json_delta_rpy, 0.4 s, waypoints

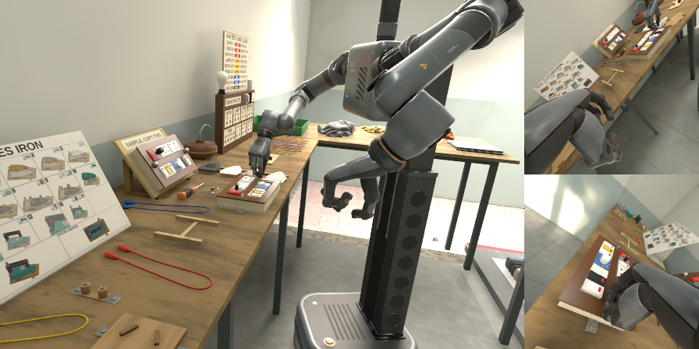R 436 -89 69, 0 0 -100, 52 85 -1, 10, tips 16 32 123, 25 58 124, 6 58 124, -13 41 58. L 349 607 201, 0 -1 -100, -77 64 0, 11, tips 17 -27 108, 26 -66 109, 6 -44 75, -13 -40 67. Base. Camera 581 1189 463, -11 -95 -30, -99 10 6

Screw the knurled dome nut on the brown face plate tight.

{"right": {"position": {"x": 0.8, "y": 2.0, "z": 0.9}, "rotation": {"roll": -0.1, "pitch": -0.2, "yaw": -49.4}, "grip": 0.00, "thumb": {"thumb_x": 4.0, "thumb_y": 26.3, "thumb_z": -10.4}, "index": {"index_x": -1.0, "index_y": -12.7, "index_z": -5.1}, "middle": {"middle_x": 0.0, "middle_y": -14.1, "middle_z": -7.1}, "ring": {"ring_x": 0.0, "ring_y": 1.2, "ring_z": -1.2}}, "left": {"position": {"x": -0.4, "y": 0.5, "z": -0.2}, "thumb": {"thumb_x": 0.0, "thumb_y": -0.1, "thumb_z": 0.0}, "index": {"index_x": -0.1, "index_y": -0.1, "index_z": 0.0}, "middle": {"middle_x": 0.0, "middle_y": 0.0, "middle_z": 0.1}, "ring": {"ring_x": 0.0, "ring_y": 0.0, "ring_z": 0.1}}}
